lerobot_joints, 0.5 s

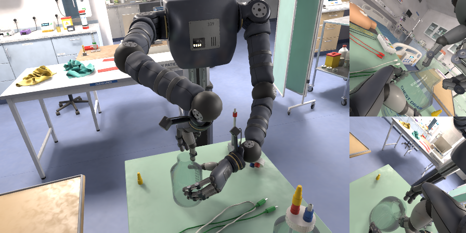R joints 85 15 -101 55 109 -111 -154, 541 -155 177, 0 0 -100, -97 -26 0, 40, tips 14 15 124, 24 70 125, 7 69 126, -10 40 66, -22 39 60. L joints 31 0 -40 53 105 -35 -12, 558 -158 82, -27 -93 -26, -96 28 0, 94, tips 15 11 123, 21 -98 125, 4 -98 125, -12 -98 122, -27 -94 107. Torso joints 770. Base. Camera 1173 -233 652, -87 7 -48, 12 99 -8
{"right_j1.pos": 85.3, "right_j2.pos": 15.1, "right_j3.pos": -101.3, "right_j4.pos": 54.6, "right_j5.pos": 109.4, "right_j6.pos": -110.8, "right_j7.pos": -154.3, "right_grip.pos": 41, "right_thumb_x.pos": 13.7, "right_thumb_y.pos": 14.7, "right_thumb_z.pos": 124.4, "right_index_x.pos": 23.6, "right_index_y.pos": 69.9, "right_index_z.pos": 125.5, "right_middle_x.pos": 6.7, "right_middle_y.pos": 69.1, "right_middle_z.pos": 125.6, "right_ring_x.pos": -9.9, "right_ring_y.pos": 40.3, "right_ring_z.pos": 66.4, "right_little_x.pos": -21.5, "right_little_y.pos": 39.1, "right_little_z.pos": 59.7, "left_j1.pos": 31.2, "left_j2.pos": -0.4, "left_j3.pos": -40.3, "left_j4.pos": 53.2, "left_j5.pos": 104.9, "left_j6.pos": -35.4, "left_j7.pos": -11.9, "left_grip.pos": 98, "left_thumb_x.pos": 14.8, "left_thumb_y.pos": 10.9, "left_thumb_z.pos": 123.3, "left_index_x.pos": 20.8, "left_index_y.pos": -98.3, "left_index_z.pos": 125.3, "left_middle_x.pos": 4.0, "left_middle_y.pos": -98.2, "left_middle_z.pos": 125.4, "left_ring_x.pos": -12.5, "left_ring_y.pos": -98.0, "left_ring_z.pos": 121.7, "left_little_x.pos": -27.3, "left_little_y.pos": -93.6, "left_little_z.pos": 107.3, "t1.pos": 769.6, "forward.pos": 0.0, "left.pos": 0.0, "turn_left.pos": 0.0}

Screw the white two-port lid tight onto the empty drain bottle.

{"right_j1.pos": 85.0, "right_j2.pos": 15.3, "right_j3.pos": -100.8, "right_j4.pos": 53.8, "right_j5.pos": 109.9, "right_j6.pos": -110.7, "right_j7.pos": -152.9, "right_grip.pos": 33, "right_thumb_x.pos": 15.2, "right_thumb_y.pos": 14.4, "right_thumb_z.pos": 124.5, "right_index_x.pos": 23.7, "right_index_y.pos": 64.4, "right_index_z.pos": 125.6, "right_middle_x.pos": 6.7, "right_middle_y.pos": 57.4, "right_middle_z.pos": 125.7, "right_ring_x.pos": -9.9, "right_ring_y.pos": 40.3, "right_ring_z.pos": 66.5, "right_little_x.pos": -21.0, "right_little_y.pos": 39.1, "right_little_z.pos": 59.2, "left_j1.pos": 31.3, "left_j2.pos": -0.5, "left_j3.pos": -40.2, "left_j4.pos": 53.0, "left_j5.pos": 105.0, "left_j6.pos": -35.5, "left_j7.pos": -12.0, "left_grip.pos": 83, "left_thumb_x.pos": 14.0, "left_thumb_y.pos": -12.6, "left_thumb_z.pos": 127.2, "left_index_x.pos": 20.8, "left_index_y.pos": -86.8, "left_index_z.pos": 127.7, "left_middle_x.pos": 4.1, "left_middle_y.pos": -88.4, "left_middle_z.pos": 125.5, "left_ring_x.pos": -12.3, "left_ring_y.pos": -93.5, "left_ring_z.pos": 122.2, "left_little_x.pos": -27.2, "left_little_y.pos": -93.7, "left_little_z.pos": 107.3, "t1.pos": 769.5, "forward.pos": -0.1, "left.pos": 0.0, "turn_left.pos": 0.0}
